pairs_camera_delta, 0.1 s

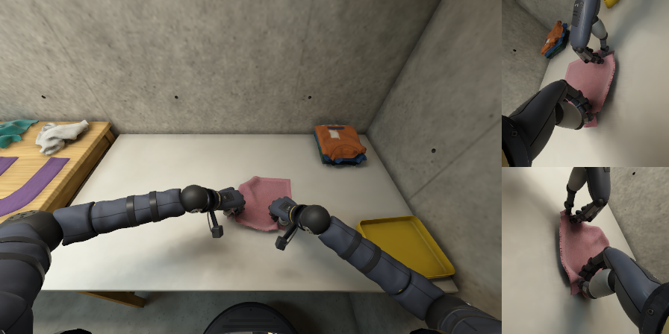R 98 190 694, 7 57 82, -64 -60 48, 4, tips 15 36 124, 21 55 126, 4 54 125, -12 50 122, -28 51 110. L -58 163 695, -3 57 82, -86 40 -31, 4, tips 15 -36 125, 21 -56 126, 4 -55 126, -13 -49 121, -28 -52 109. Base. Head 0 49. Camera 668, 0 -66 -75

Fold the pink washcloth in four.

R: position x=+1 y=-8 z=-7 rotation rx=+0.0 ry=-0.3 rz=-0.4 thumb thumb_x=+0 thumb_y=-1 thumb_z=+0 index index_x=+0 index_y=-1 index_z=+0 middle middle_x=+0 middle_y=+0 middle_z=+1 ring ring_x=+0 ring_y=-1 ring_z=+0 little little_x=+0 little_y=+0 little_z=+0 | L: position x=-1 y=-4 z=-3 rotation rx=+0.0 ry=-0.5 rz=-0.6 grip=-3 thumb thumb_x=+0 thumb_y=-1 thumb_z=+0 index index_x=+0 index_y=+2 index_z=+0 middle middle_x=+0 middle_y=+1 middle_z=+0 ring ring_x=+0 ring_y=+0 ring_z=+0 little little_x=+0 little_y=+0 little_z=+0 | base forward=+0 left=+0 turn_left=+0.0
